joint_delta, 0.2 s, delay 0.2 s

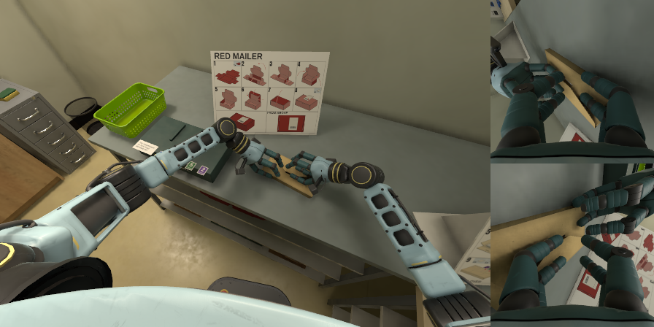R joints 15 31 -27 96 71 -52 -47, 524 -84 844, 39 72 -57, 27 51 82, 25, tips 19 -20 131, 19 20 131, -19 20 131, -19 -17 130. L joints 45 21 -56 67 97 -65 -86, 506 -18 839, -10 -79 -61, 24 57 -78, 24, tips 19 20 131, 19 -20 131, -19 -19 131, -19 20 131. Torso joints 705. Base. Head 10 54. Camera 123 13 1395, 57 10 -81, 18 -98 0

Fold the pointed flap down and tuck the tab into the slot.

R511493504477534474510499t499501500i500500500m500501500r500491502 L499496499490501499496502t500502500i500499500m500500500r500516502 B500500500
